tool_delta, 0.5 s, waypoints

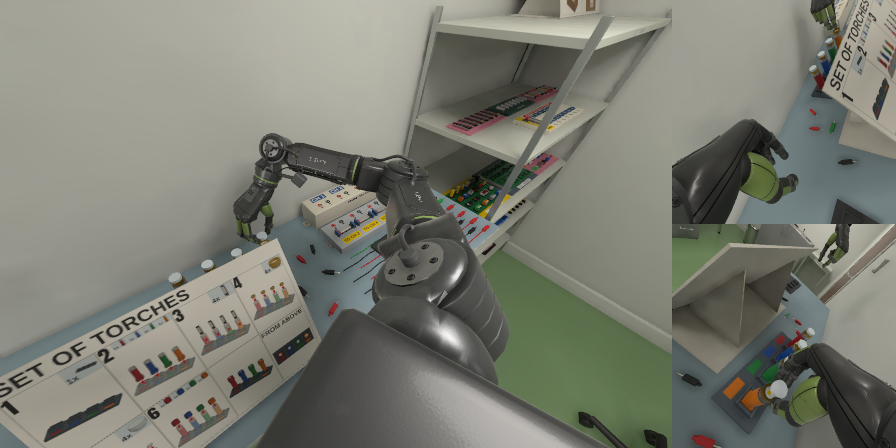R -196 467 442, 2 100 0, -71 1 -70, 20, tips 15 29 124, 24 65 125, 6 63 125, -10 41 60, -22 40 54. L -557 390 25, 0 100 0, -2 0 -100, 13, tips 15 -27 124, 15 -66 125, 7 -44 74, -10 -40 66, -21 -39 60. Base. Head -59 44. Camera 621, 0 70 72, 100 0 0

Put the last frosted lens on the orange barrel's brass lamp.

R500501503500500500485t501504499i500497499m500499499r500500500l500500500 L501500500500500500499t500500500i499500500m500500500r500500500l500500500 B500500500 E501500
